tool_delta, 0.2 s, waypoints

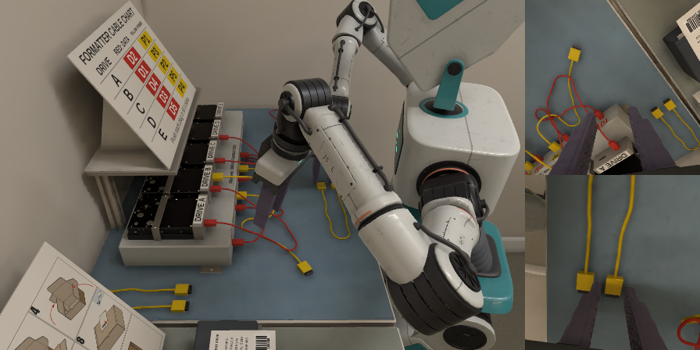R 162 684 904, -1 96 26, -100 0 -4, 32. L 4 511 570, -22 97 14, -53 0 -85, 44. Base. Camera 722, -1 60 80, 100 1 0

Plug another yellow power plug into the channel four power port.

R507501521500500500500 L500500500500500500500 B500500500
